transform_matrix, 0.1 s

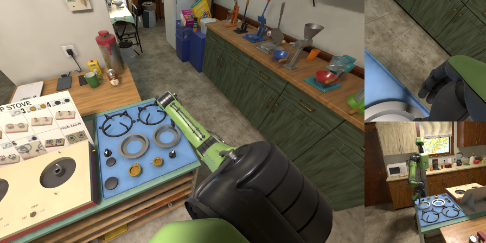R 499 -407 918, 3 23 -97, -17 -96 -24, 31, tips 15 24 124, 24 70 125, 7 70 125, -10 40 66. Base. Head -45 50. Camera 105 -55 1572, 46 -45 -77, -71 -71 0
matrix: 0.986 -0.166 0.033 0.499 -0.169 -0.958 0.233 -0.407 -0.007 -0.235 -0.972 0.918; gripper: 0.031; thumb: 0.015 0.024 0.124; index: 0.024 0.070 0.125; middle: 0.007 0.070 0.125; ring: -0.010 0.040 0.066
base: 0.000 0.000 0.000
head: -0.783 0.871

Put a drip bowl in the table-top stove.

matrix: 0.986 -0.166 0.036 0.498 -0.169 -0.958 0.230 -0.408 -0.004 -0.233 -0.972 0.915; thumb: 0.015 0.023 0.124; index: 0.024 0.070 0.126; middle: 0.007 0.069 0.126
